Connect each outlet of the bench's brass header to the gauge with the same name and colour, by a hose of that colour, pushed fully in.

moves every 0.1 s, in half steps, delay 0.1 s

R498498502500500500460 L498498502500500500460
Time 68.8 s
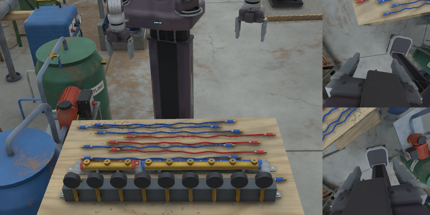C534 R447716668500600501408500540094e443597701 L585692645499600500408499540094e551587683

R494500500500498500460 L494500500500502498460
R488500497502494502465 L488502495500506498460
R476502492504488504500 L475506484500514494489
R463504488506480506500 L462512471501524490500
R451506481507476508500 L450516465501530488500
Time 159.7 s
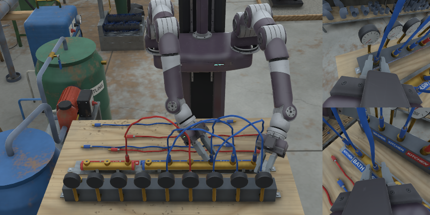C534 R534756538552570450430500428031e500657605 L572749505455560433417500556032e593665593

R498502504
R496500504 L502500504
R492496508 L508496508
R483490519500500502500 L519492517502502498500
R474480528502498506500 L534490528506504494500
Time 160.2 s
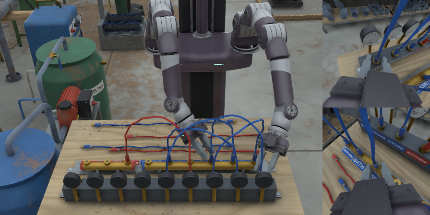C534 R533756540552570450430500428031e499657605 L574749506455560434417501556031e594664593

R468476534505496510500 L548490539509506487500
R468474532507494514500 L555492551513510479500
R472478528509492516500 L558496561517512475500
R475480523509492518500 L556498573520514473500
R479482521509494518500 L555500579520516471500
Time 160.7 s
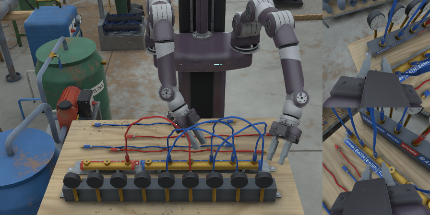C534 R525749547546577457434497425031e496646609 L588747519461574444423507563031e600654597

R483484519509494516500 L555500583520516471500
R483486517509492516500 L551500581520516471500
R479490517511492517500 L546502575520516471500
R475496521511490521519 L538504564520516471519
R469502522511488523500 L529506552520516471500
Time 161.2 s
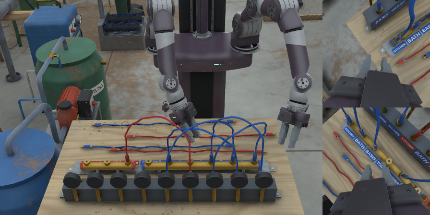C534 R520746552536588467440494420033e496638610 L602747539476590463437514576031e604642603

R465506524514486527500 L520508541518516471500
R459510524514484529500 L514510531518518469500
R457512525514484531500 L511510525516518469500
R457514527514484531500 L511508525516516471500
R457512527514484533500 L511508525516516471500
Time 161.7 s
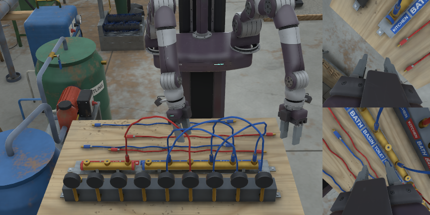C534 R510748558515597483454491411050e497635609 L607749548498598480454517587050e600638603

R457510527514484533500 L511508523516518471500
R455512527514484533500 L511508521516518469500
R453512525514484533500 L511508521514516469500
R453510523512484533500 L513508521512516469500
R455512525510484533500 L513508523512518469500
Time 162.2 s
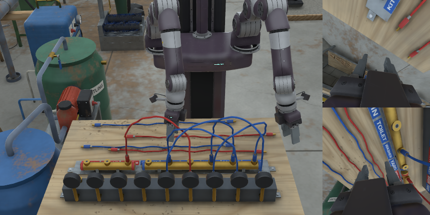C534 R499751565487599496471492404050e500637608 L611752554522597492474514595050e594640601

R453514527508484534500 L513508521512518467500
R453512525508484534500 L513508521512516467500
R453512525508484534500 L511508521510518467500
R453512525508484534500 L511510521510518467500
R455512525508484534500 L511510521510516469500
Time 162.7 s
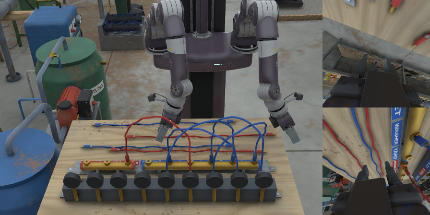C534 R486755571458591500489494401050e504642606 L615755560550587496494508599050e587645599

R459512522508484532500 L509508520510516471500
R467508518508488526500 L507504516509512477500e481522485
R477504513505492518500 L505502510505508484500
R486502509503494510500 L502502508503506490500
R494502506
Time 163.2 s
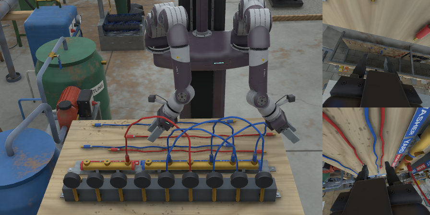C534 R477757575439579499501499400050e507647603 L617757563566575495507501600050e581650596

R498500504 L500498504
hold
hold
hold
B500497500
B500488500
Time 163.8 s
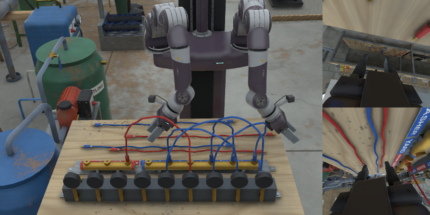C534 R477758575438579499502500400050e507648603 L618757564567574495507500600050e580651596

B500475500
R492500502500500500500 B500463500
B500452499
B499444499
B499440500
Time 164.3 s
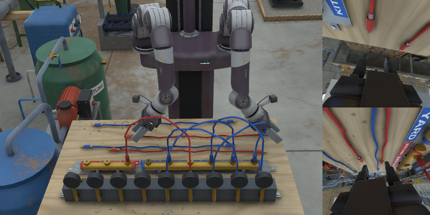C534 R458757577438578499501500400050e491648604 L599757565567574495507500600050e564651597

B500438500
B500439499
B500443499
B500449499
B500459500
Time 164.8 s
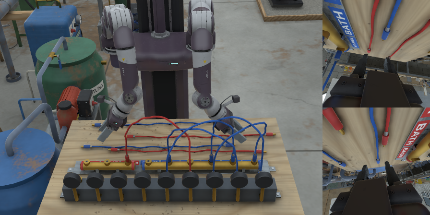C534 R425758580438578499501500400050e459648607 L565757568567574495508500600050e532651600

B500471500
B500483500
R506496502
hold
hold
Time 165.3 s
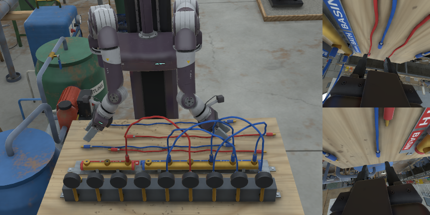C534 R414757581438578499501500400050e445648608 L554757568567574495508500600050e518651601

hold
hold
hold
hold
hold
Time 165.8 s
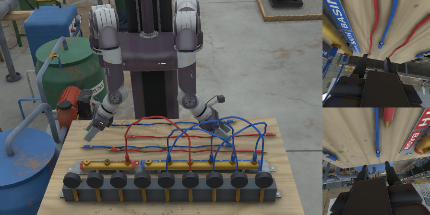C534 R414757581438578499501500400050e445648608 L555757568567574495508500600050e518651601

hold
hold
hold
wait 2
R498508498500500500479 L500508504500500500476
R496518496500498500500 L500518506
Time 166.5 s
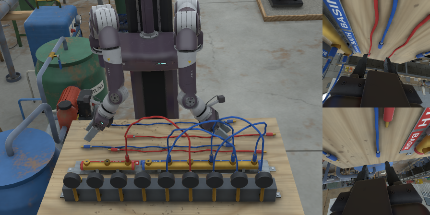C534 R414758581438578499501500400050e445648608 L555757568567574495508500600050e518651601

R493532490 L500532508500498500500
R491542489500498500500 L501542510
R493540490 L501542510
R496530494498498500500 L498532508
R498518500 L498518504
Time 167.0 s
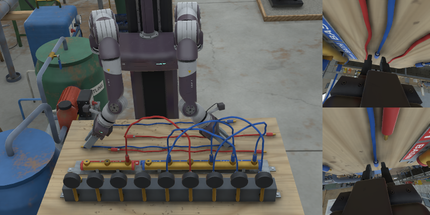C534 R413767578438578499503501400029e444657605 L555768570567574496506500600026e518659599

R500508502 L498508502
R500502502
L500500502
hold
R498500502500500500471 L500500502500500500474
hold
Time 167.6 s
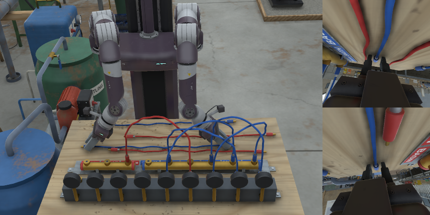C534 R413769578438578498503500400029e444659604 L555770571567574495507500600026e518661598

hold
hold
R500498500 L500496500
R500488500 L498486500
R502472500498500498500 L496472502498498502500
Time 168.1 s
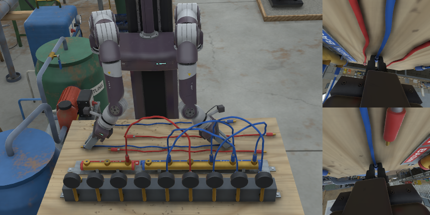C534 R413769578438578498503500400012e444659604 L555770571567574496507500600011e518661598

R506452504496504492500 L492454504497494508500
R510442503495508486500 L488442505495492512500
R510450501495508486500 L490448503493492512500
R508466502495506490500 L492466502495494510500
R504484502498504494500 L496484502
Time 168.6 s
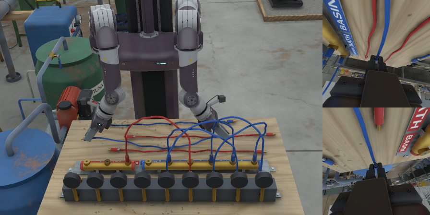C534 R415758578444583497499496400012e442647608 L553758571561579495502505600011e519649602

hold
L500498500
hold
R500496502 L500496502498498500500
R500492500498502496500 L498492500498498504500
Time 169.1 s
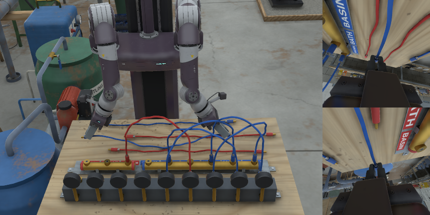C534 R415756578446584497497495400012e442645609 L553756570559580496500505600011e519647603

R502486496495504490500 L498486498499496510500
R506478494495508482500 L496476494497492518500
R509468489493512476500 L495468490495490524500
R511460485490516473500 L495462488494488530500
R511458485490518471500 L493458488494488532500
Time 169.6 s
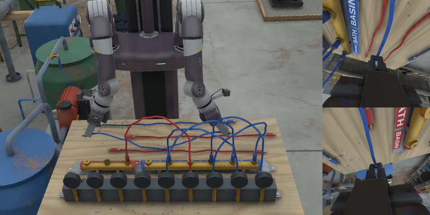C534 R417750575458591496489490401012e436637613 L552751568547588497492508599011e525638607

R513458483490516469500 L491458487494488532500
R515458483490516467500 L489458485492486535500
R515458483490518469500 L487458485492486535500
R517460481488518469500 L485460485492486533500
R521462481486518469500 L483460485490486533500
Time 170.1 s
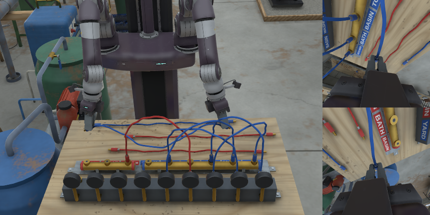C534 R420740571482598492471487405012e430629619 L549741564520598495479509597011e531630611

R523462483486518469500 L483462485490486533500
R523462483486518469500 L481462483490486533500
R521462481486518469500 L479462483490486533500
R515464479486518469500 L475464484488486533500
R509466479486518469500 L469466484488486533500
